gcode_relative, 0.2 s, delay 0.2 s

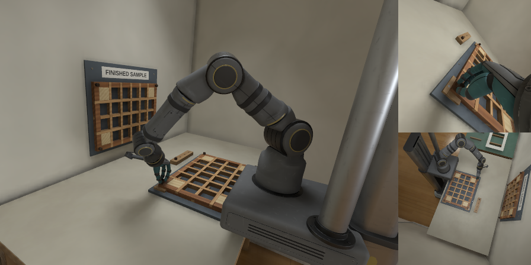R 456 45 849, -1 -6 -100, -3 -100 6, 6, tips 13 30 104, 20 48 105, 5 50 104. Base. Camera 71 606 1236, 39 -88 -27, -90 -43 9

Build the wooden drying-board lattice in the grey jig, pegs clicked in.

G91 G1 X-0.3 Y0.6 Z1.2 A0.0 B0.0 C0.0 S5.5
M100 (thumb) -1.2 -11.9 4.0
M100 (index) 0.8 7.1 2.0
M100 (middle) 0.0 6.0 2.0
